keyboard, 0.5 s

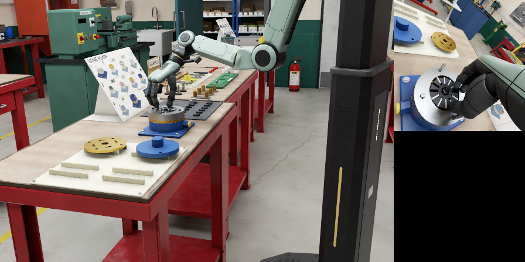R -143 393 1608, -4 100 -2, -87 -4 -48, 30, tips 19 29 148, 30 79 150, 8 78 149, -13 48 79. Base. Camera 490, -1 30 95, 100 2 0

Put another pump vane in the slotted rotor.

> r24 x2 thumb 0 4 -1
